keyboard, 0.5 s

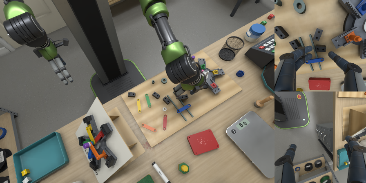R -363 534 361, 15 96 -25, 47 -29 -83, 126, tips 0 -75 146, 12 74 147, -12 74 147. L 169 635 277, -2 100 0, 98 2 19, 42, tips 0 30 145, 12 -29 147, -12 -29 146. Base. Camera 697, -7 90 42, 100 8 0

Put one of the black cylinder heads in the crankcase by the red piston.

L> f1 w1
